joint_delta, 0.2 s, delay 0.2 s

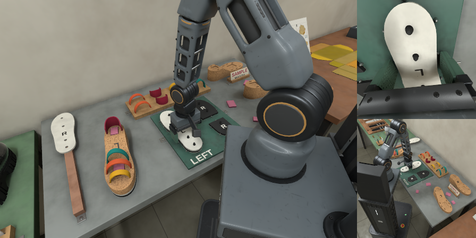R joints 28 34 136 -2 10 -161, 327 -145 29, 1 -1 -100, 72 70 0, 86. Torso joints 588. Base. Camera 203 361 555, 21 -72 -66, -97 -24 -5

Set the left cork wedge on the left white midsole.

R605424526504548507503 B500500500
